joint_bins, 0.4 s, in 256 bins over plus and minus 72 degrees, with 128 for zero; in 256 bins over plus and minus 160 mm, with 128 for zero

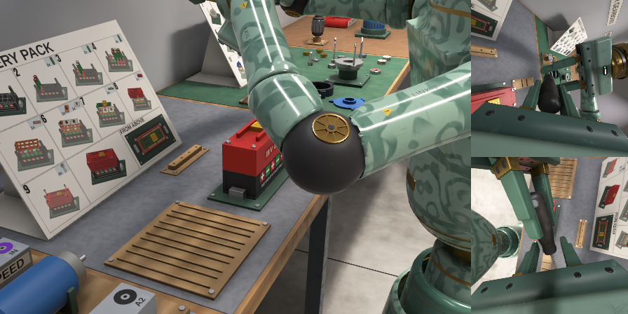R joints 98 32 -56 105 -119 120 125, 474 -71 247, 0 42 -91, 100 0 0, 42. L joints 86 32 -55 111 120 -70 63, 473 -31 267, 2 -88 -47, -50 -41 76, 33. Torso joints 238. Base. Camera 426 915 467, 7 -90 -42, -100 -7 0

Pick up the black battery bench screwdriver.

137 134 128 121 133 135 116 96 128 128 128 128 128 128 128 54 128 128 128 128
